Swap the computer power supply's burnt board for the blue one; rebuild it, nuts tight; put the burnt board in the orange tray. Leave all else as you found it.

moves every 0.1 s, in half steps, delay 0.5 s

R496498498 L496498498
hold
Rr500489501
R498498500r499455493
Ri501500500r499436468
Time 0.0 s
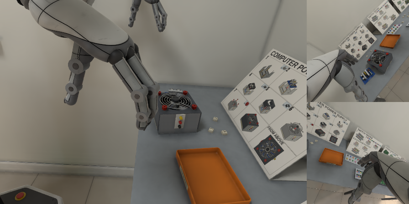C530 R488541309500600500595500470104t509490633i525612635m507613635r489613631e436484233 L498532439500600500405500530104t509510633i525388635m506387635r489387631e410538466

Rr500445443
Rr501474448
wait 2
Rt500502501i500499500 L498498496500502500500
Rt501506501i500496501m500496500 L495502474500510500500t501496501i500504501m500504500r500504500
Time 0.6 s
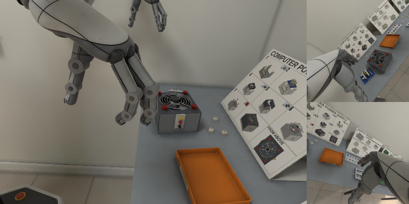C530 R488541309500600500595500470104t509490633i525612635m507613635r488569624e437483233 L498532439500600500405500530104t509510633i525388635m506387635r489387631e410538466

Rt501509501i500493501m500493500 L494506448500522500500t501493501i500507501m500507500r500507500
Rt502510500i500490500m500490500 L491510426500530498500t502490500i500510500m500510500r500510500
Rt501507500i500489500m500489500 L491512414500536500500t502490500i500510500m500511500r500511500
Ri500491499m500489500 L490514408500538500500t502490500i500510500m500511500r500511500
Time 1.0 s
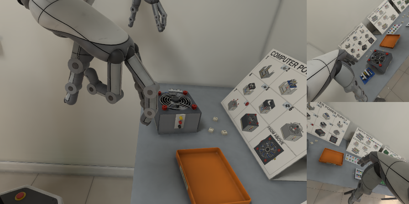C530 R488540309500600500595500470104t509490633i526612635m507613635r489543572e437483234 L498532439500600500405500530104t509510633i525388635m506387635r489387631e410538466

Rt500502499i500491500m500489500 L490514408498540500500t502490500i500510500m500511500r500511500e531510475
Rt501506500i500490500m500489500 L490514408498540500500t502490500i500510500m500511500r500511500
Rt501509500i500489500m500489500 L492514408498538500500t502490500i500510500m500511500r500511500
Rt502510500i500489500m500489500 L492514406498538500500t501497500i500504500m500505500r500505500
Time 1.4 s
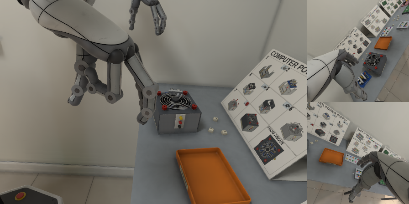C530 R488541309500600500595500470087t510501636i526602636m506604635r489543572e437483233 L497535428500600500411500545088t510501634i525397636m506396635r489395631e413539465

Rt502509500i500489500m500489500 L490514406498538500500t501497500i500504500m500505500r500505500e541508468
Rt502510500i500489500m500489500 L490514408498540500500t500497500i500503500e544510462
Rt502510500i500495500m500495500 L490514408498540500500r500502500
Rt502510500i500496500m500495500 L492512412498536500500t500496500i500503500
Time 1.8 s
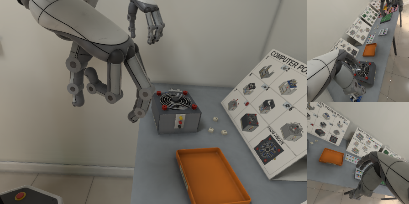C530 R488540309500600500595500470073t511504634i526592636m506592635r489543572e437483234 L495538411500600500425499566066t512490634i525408636m506408635r489408631e417540461

Rt500499500m500499500 L491510422498532498500t501487498i500508498m500504499
Rt500510498i499492498m500492498r500500498 L493510438498526498500t500499500i500500499m501500500
Rt500501500i500499500m500499500r500500499 L494506454498520500500i500498500m500499500
Rt501505500 L495502474
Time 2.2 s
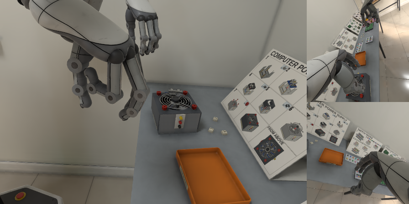C530 R488541309500600500595500470047t513515634i526578636m506578635r489543572e437483234 L494541392500600501446499584054t513485634i525414636m506416635r489415631e426541455

Rt500506499i500499500m500499500
Rt502521494i499490497m500491496r500501498
Rt500501500i500501500m500501500r500500501
Rt499495502
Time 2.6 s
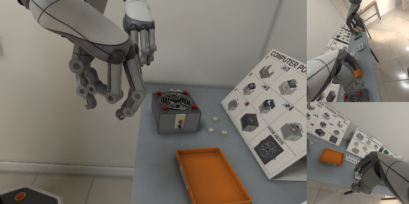C530 R488541309500600500595500470035t514522634i525573635m506573635r489543571e437483234 L493544376500600500467500595040t514476633i525421635m506418635r489416631e433542449

hold
R496498496
L496496498
hold
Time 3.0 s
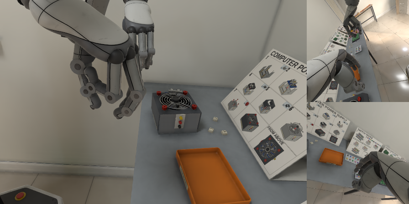C530 R488540309500600500595500470020t516533632i525569634m506569634r489543570e437483234 L492545372500600500472500596049t513481634i525416635m506416635r489416631e435542447

hold
R496498498
hold
R496498500
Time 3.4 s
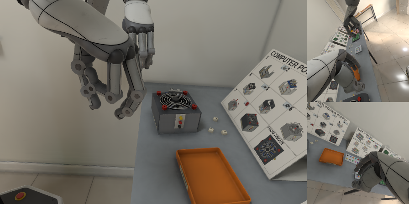C530 R488540309500600500595500470029t515528634i526573635m506573635r489543571e437483233 L492545372500600500472500596049t513482634i525416635m506416635r489416631e435542447

R492502504506500502500
R484508511514502505500
R473512519522504511500e488518488
R463516529531508515500e485522483
R452516538541510520500e479530481
R444512546551514526500e471540475
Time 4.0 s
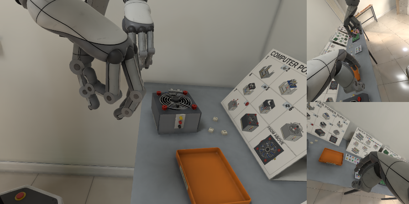C530 R488540309500600500595500470029t515528634i526573635m506573635r489543571e436483233 L492544372500600500471500596049t513482634i525416635m506416635r489416631e435542447

R438502554561520530500e465544471
R434490559571526537500e457550468
R434472559578532543500e449556466
R440450556584538549500e440560462
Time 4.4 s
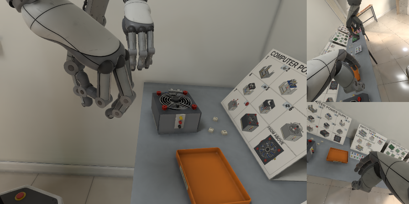C530 R483543314493599515594512468029t515528634i526573635m506573635r489543571e434487231 L492544372500600500471500596049t513482634i525416635m506416635r489416631e435542447

R450430546590546558500e431564463
R467408529595554566500e423564463
R490394506599560574500e415566465
R517386473603564582500e405566466
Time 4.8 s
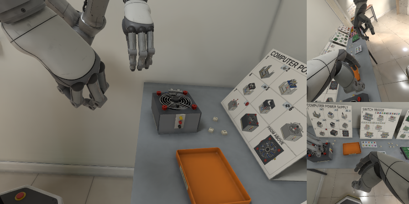C530 R468542329477576561581550468029t515528634i526573635m506573635r489543572e425498224 L492544372500600499471500596049t513482634i525416635m506416635r489416631e435542447

R541390438607568588500e397562470
R560404404606570592500e397558474
R571422385602564592500e409550482
R573440387595552588500e430540491
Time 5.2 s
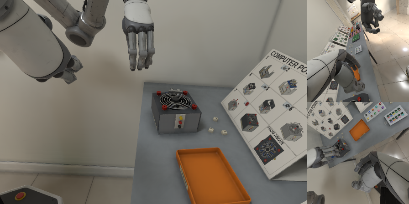C530 R460524339487514598542591492030t515528634i526573635m506573635r489543572e411510217 L492544372500600499471500596049t513482634i525416635m506416635r489416631e435542447

R570456405585540579500e460528500 L498498500
R565468425577532571500e482518505
R562484440569526569500e498512506
R558506450563522571500e506508506
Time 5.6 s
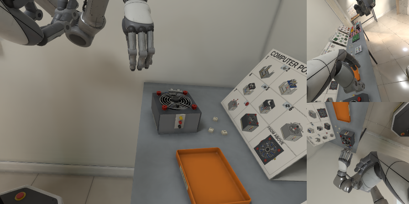C530 R472500324546456577492584553030t515528634i526573635m506573635r489543572e392519210 L492544372500600500471500596049t513482634i525416635m506416635r489416631e435542447

R554530458559520574500e508506506
R545550468555518576500e508502504
R531570479547514578500e508500504
R516582489543512580500e508500504
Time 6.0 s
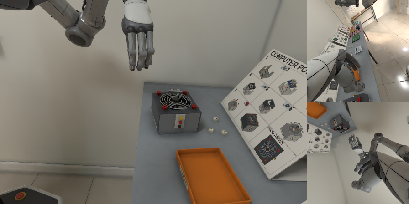C530 R487492305583459537478538590030t515528634i526573635m506573635r489543572e387520209 L492544372500600500471500596049t513482634i525416635m506416635r489416631e435542447

R500592504539508582500e510498502
R483594515533504581500e510496502
R469592523527502577500e510492500
R455588526523500575500e510490498
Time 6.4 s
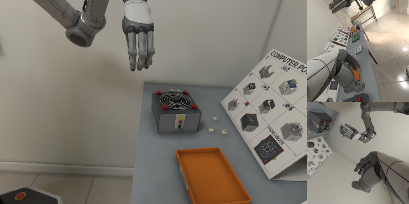C530 R500499295599498515485486598030t515528634i526573635m506573635r489543572e388520210 L492544372500600500471500596049t513482634i525416635m506416635r489416631e435542447

R445588520517500577500e508492498
R438594501509504576500e504494498
R439596474497510572500e496496496
R448590448488514562500e490500496
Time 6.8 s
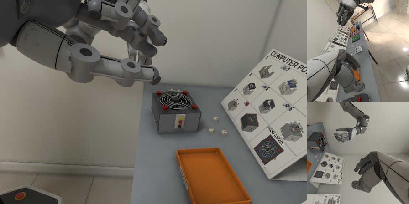C530 R501520295586549516508457590030t515528634i526573635m506573635r489543572e390520210 L492544372500600500471500596049t513482634i525416635m506416635r489416631e435542447

R459574434482514549500e488502496
R465562431480514539500e488504498
R471548437481514531500e490504498
R474538445483512525500e492502500
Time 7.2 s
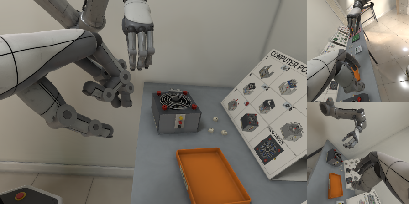C530 R487544298544587523538459583030t515528634i526573635m506573635r489543572e389520210 L492544372500600500471500596049t513482634i525416635m506416635r489416631e435542447

R478528455485510519500e494502500
R483518467489508514500e498502500
R489512480494504510500e502502500
R494504492
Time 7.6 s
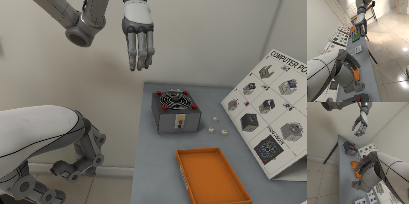C530 R478559286516598512554481582030t515528634i526573635m506573635r489543572e386521209 L492544372500600500471500596049t513482634i525416635m506416635r489416631e435542447

hold
hold
hold
R498498500
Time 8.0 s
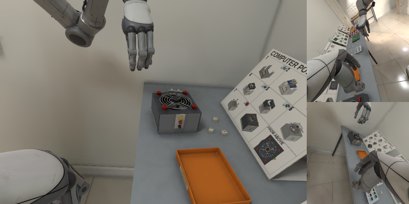C530 R473566276502600501562498578030t515528634i526573635m506573635r489543572e384522209 L492544372500600500471500596049t513482634i525416635m506416635r489416631e435542447

hold
R498498502
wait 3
B500500501
B502498506
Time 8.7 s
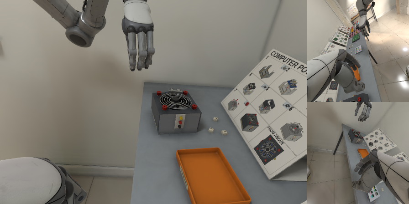C530 R472566275499600500562500578030t515528634i526573635m506573635r489543572e384522209 L492544372500600500471500596049t513482634i525416635m506416635r489416631e435542447

B505496514
B508494522
B510491531
B513489540
B516487548
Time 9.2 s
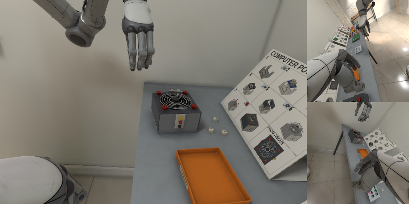C530 R472566276499600500562500578030t515528634i526573635m506573635r489543572e384522209 L492544372500600500471500596049t513482634i525416635m506416635r489416631e435542447

B519485555
B522483562
B524482568
B525480573
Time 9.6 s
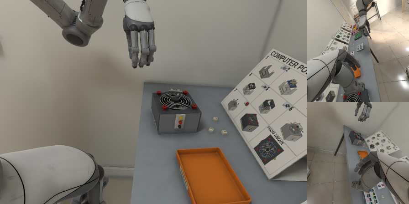C530 R480566281499600500556500583030t515528634i526573635m506573635r489543572e395522208 L493544379500600500464500593049t513482634i525416635m506416635r489416631e431542449

B527479578
B528478581
B529478583
B530478585
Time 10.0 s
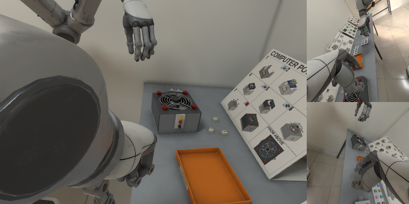C530 R495566294499600500542500591030t515528634i526573635m506573635r489543572e422522208 L492544393500600500449500586049t513482634i525416635m506416635r489416631e420542452

B530478587
B530477586
R498498500 B529477584
B529478582
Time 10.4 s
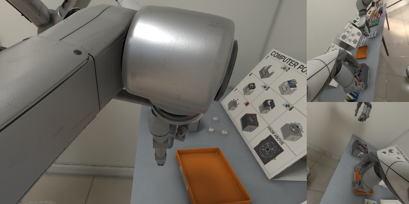C530 R513566316499600500520500598030t515528634i526573635m506573635r489543572e460522216 L487544411500600500431500572049t513482634i525416635m506416635r489416631e404542453

B528479579
B526480575
B524482570
B522483564
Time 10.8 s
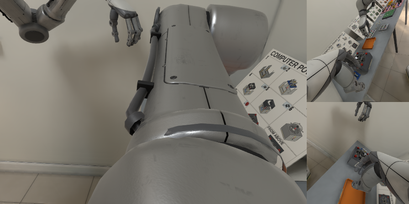C530 R527566348499600500492500600030t515528634i526573635m506573635r489543572e508522239 L475544433500600500414500551049t513482634i525416635m506416635r489416631e382542449

B520484558
B517486551
B514489543
B512491534
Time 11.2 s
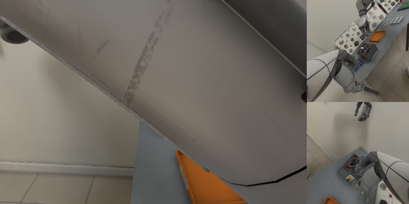C530 R531566372499600500473500596030t515528634i526573635m506573635r489543572e530522259 L464544445500600500406500533049t513482634i525416635m506416635r489416631e371542443

B509493526
B506495517
B502497508
hold
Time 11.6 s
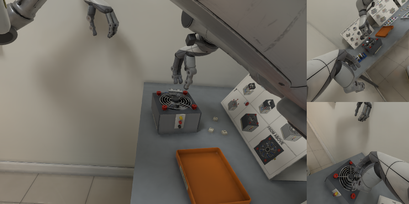C530 R530566392499600499458500591030t515528634i526573635m506573635r489543572e549522282 L453544453500600500401500517049t513482634i525416635m506416635r489416631e361542436

hold
hold
hold
R500512498502500500500
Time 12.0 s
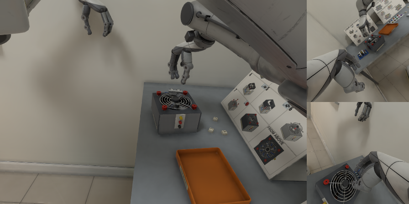C530 R529566401500600499452500588030t515528634i526573635m506573635r489543572e557522294 L448544456500600500401500510049t513482634i525416635m506416635r489416631e356542433

R500524494504500502500
R500534490504500502500
R502536488504502502500
R502532490504502500500
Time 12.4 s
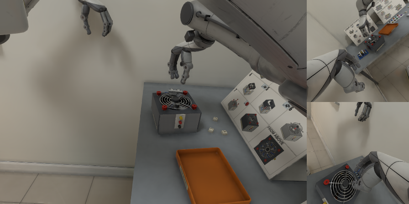C530 R529566401500600500452500587030t515528634i526573635m506573635r489543572e557522294 L447544456500600500401500510049t513482634i525416635m506416635r489416631e356542432

R500522494504500500500
R498512496
R498506498
hold
